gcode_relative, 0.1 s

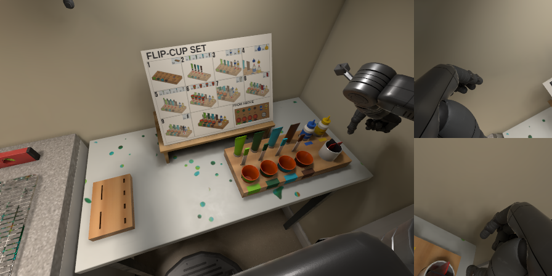R 305 -586 191, 0 -10 -99, -11 -99 10, 26, tips 15 18 124, 15 76 126, 6 43 75, -10 40 66, -21 39 59. L 582 92 513, 0 0 -100, -100 0 0, 96, tips 15 12 123, 21 -106 124, 4 -106 125, -13 -107 122, -28 -104 102. Base. Head -17 50. Camera 70 -25 618, 61 -19 -77, -29 -96 0

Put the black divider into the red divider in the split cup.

T1 G91 G1 X-8.7 Y-8.3 Z14.0 A0.0 B0.0 C0.0 S29.0
T1 M100 (thumb) 0.0 -1.1 0.0
T2 G91 G1 X-0.3 Y-0.1 Z0.1
